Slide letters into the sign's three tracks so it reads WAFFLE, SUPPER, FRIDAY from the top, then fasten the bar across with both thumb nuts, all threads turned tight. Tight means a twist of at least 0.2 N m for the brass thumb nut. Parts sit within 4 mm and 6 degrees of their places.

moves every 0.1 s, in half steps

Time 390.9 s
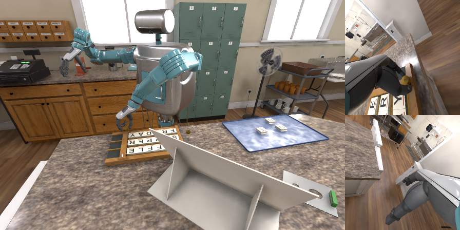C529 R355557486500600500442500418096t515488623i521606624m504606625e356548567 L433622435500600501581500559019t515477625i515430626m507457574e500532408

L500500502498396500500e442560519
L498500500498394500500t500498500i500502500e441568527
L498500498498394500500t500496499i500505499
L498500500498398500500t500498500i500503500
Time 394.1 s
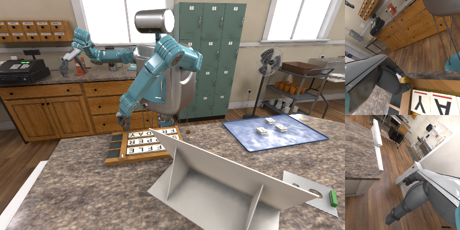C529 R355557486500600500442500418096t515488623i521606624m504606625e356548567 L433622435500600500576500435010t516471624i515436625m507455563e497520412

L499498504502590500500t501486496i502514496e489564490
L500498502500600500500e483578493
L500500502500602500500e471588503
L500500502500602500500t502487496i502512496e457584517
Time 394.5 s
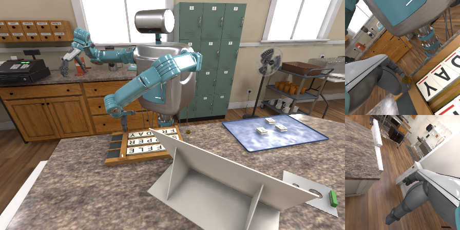C529 R355557486500600500442500418096t515488623i521606624m504606625e356548567 L433622435500600500506500400010t515471624i515437625m507455563e493536411

L500500500500602500500
L500500500498602500500t502488497i502511497
L500498502500586500500
L500498502500548500500e459494530
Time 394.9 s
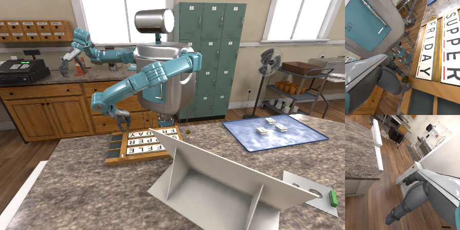C529 R355557487500600500442500418096t515488623i521606624m504606625e356548567 L433622435500600501443500418010t517471624i516437625m507455563e480544420

L500500500e475478518
Lt500488497e484472514
L500498500500504500500t500492498i501508498e486478514
L500498500500522500500t500497499i500503499e481496515
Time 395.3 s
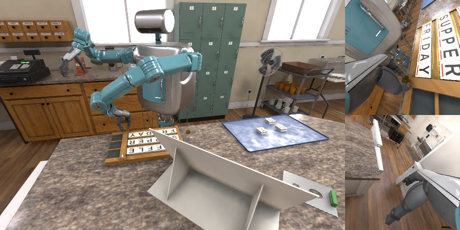C529 R355557486500600500442500418096t515488623i521606624m504606625e356548567 L433622435500600500438500421010t516471624i515436626m507455563e476540423

L500500500500538500500t500501500i500499500e486512514
L500500500500520500500t500501500e500520500
L500500500500484500500t500502500i501499500e521520481
L500502500498442500500t500502500i500498500e547520461
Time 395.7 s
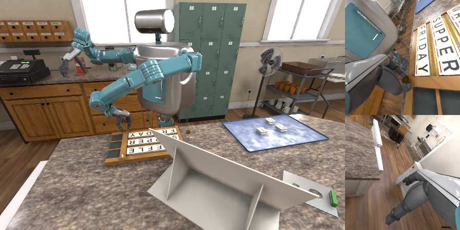C529 R355557487500600500442500418096t515488623i521606624m504606625e356548567 L433622435500600500437500423013t517473624i516435626m507455563e476543423

L500502498498412500500t500504500i500496500
L500500498500398500500i500496500m500501502
L500498500502394502500t499502500i500497500m500501506
L500498502502394502500
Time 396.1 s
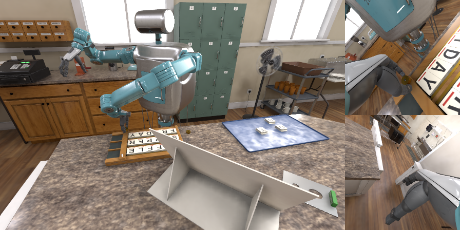C529 R355557486500600500442500418096t515488623i521606624m504606625e356548567 L433622435500600499496499400018t516476624i516431626m507456565e491542412

L502498500502394500500m499500506
L500500500502394500500t499500500m499500506
L500500500502400502500m500500502
L502498500502430502500m500500502
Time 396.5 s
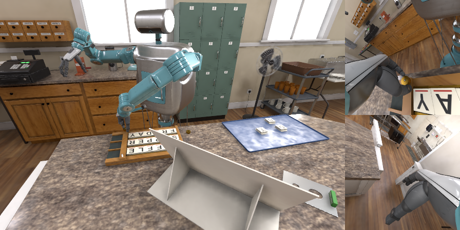C529 R355557486500600500442500418096t515488623i521606624m504606625e356548567 L433622435500600500571500430019t515477624i515430626m506457572e504533407

L502498500502462502500m500500502
L500500500500480500500
L500500500500484500500
L500500500500484500500
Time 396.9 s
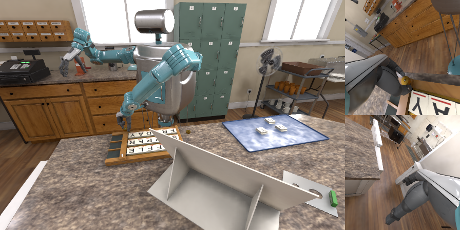C529 R355557486500600500442500418096t515488623i521606624m504606625e356548567 L433622435500600500582500443018t515477624i516430626m506457574e504527408

L500500500500482500500
L500500500500482500500
L500500500500484500500
L500500500500484500500
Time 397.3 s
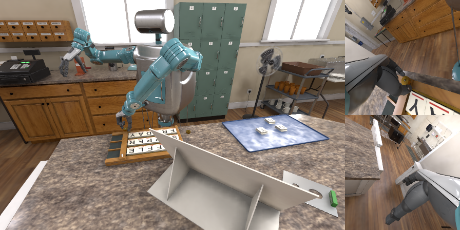C529 R355557486500600500442500418096t515488623i521606624m504606625e356548567 L433622435500600500589500454018t515477624i516430626m506457574e502523410

L500500502500484500500
L498498502500484500500
L500500500500482500500e481478515
L500500498500476500500e495490505
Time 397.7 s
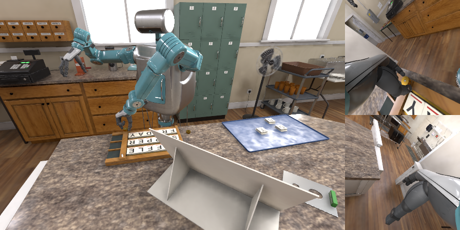C529 R355557486500600500442500418096t515488623i521606624m504606625e356548567 L433622435499600501594501466018t515477624i516430626m506457574e498518412

L502500498498470500500e507502497
L505502497498462498500
L507504497499456496500
L504502501498462498500
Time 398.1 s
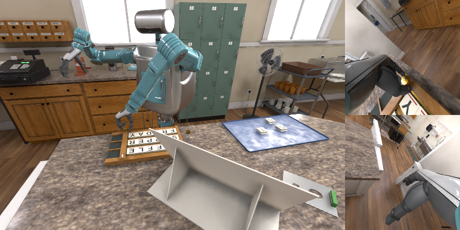C529 R355557486500600500442500418096t515488623i521606624m504606625e356548567 L433622435500600500600500491019t515477624i516430626m506457574e499519412

L500500502500464500500
L498500502500442500500e515538482
Re500496502 L496500501500416502500e523582473
L502502498500400500500e501594482
